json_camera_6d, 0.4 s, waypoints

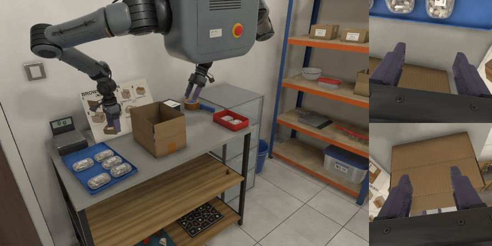R 35 -150 1406, -40 91 10, 59 34 -73, 57. L -349 21 1251, 4 90 44, -62 -32 71, 70. Base. Camera 714, -3 -90 -44
{"right": {"position": [0.035, -0.150, 1.406], "rotation": [0.701, 0.232, 0.674, 0.593, 0.336, -0.732], "gripper": 0.057}, "left": {"position": [-0.349, 0.021, 1.251], "rotation": [-0.782, 0.304, -0.544, -0.622, -0.322, 0.714], "gripper": 0.070}, "base": [0.000, 0.000, 0.000]}

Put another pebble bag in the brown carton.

{"right": {"position": [0.035, -0.149, 1.406], "rotation": [0.701, 0.232, 0.674, 0.593, 0.335, -0.732], "gripper": 0.057}, "left": {"position": [-0.410, 0.121, 1.253], "rotation": [-0.751, 0.315, -0.580, -0.659, -0.310, 0.685], "gripper": 0.070}, "base": [0.000, 0.000, 0.000]}
